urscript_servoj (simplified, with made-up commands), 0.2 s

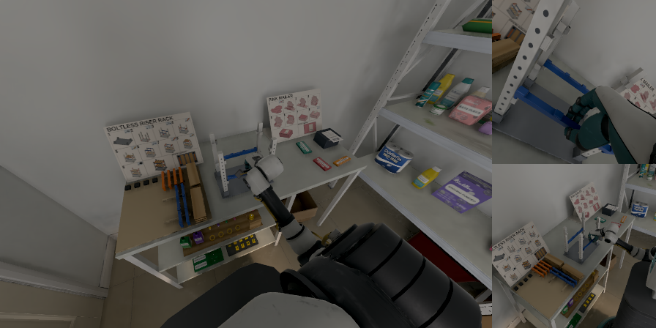R joints 2 18 116 3 -70 21, 479 -333 147, 21 -5 -98, 95 -23 22, 7, tips 15 35 124, 24 57 125, 7 57 125, -11 43 56, -22 42 51. Torso joints 457. Base. Camera 59 -47 712, 60 -37 -71, -53 -85 0
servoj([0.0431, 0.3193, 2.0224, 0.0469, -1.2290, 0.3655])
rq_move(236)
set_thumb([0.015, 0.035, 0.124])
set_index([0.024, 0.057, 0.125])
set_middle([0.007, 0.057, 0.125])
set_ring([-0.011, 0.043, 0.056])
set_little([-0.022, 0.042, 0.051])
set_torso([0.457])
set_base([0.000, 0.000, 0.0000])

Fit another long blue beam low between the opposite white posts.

servoj([0.0562, 0.2942, 2.0095, 0.0165, -1.2315, 0.3661])
rq_move(255)
set_thumb([0.017, 0.049, 0.119])
set_index([0.022, 0.049, 0.122])
set_middle([0.006, 0.048, 0.121])
set_base([0.000, 0.000, -0.0006])
